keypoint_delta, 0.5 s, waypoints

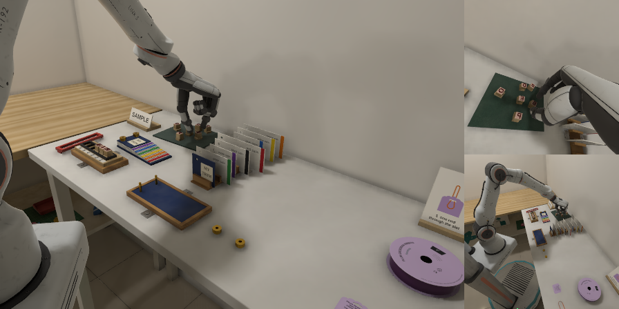R -92 389 981, 4 100 2, 79 -4 61, 11, tips 29 42 177, 30 92 178, 8 57 91, -14 53 84, -30 53 77. Base. Camera 444, 2 44 90, 100 -4 0

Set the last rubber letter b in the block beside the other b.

R504520505500500498500500498t500500500i500500500m500500500r500500499l501500500 B500500500
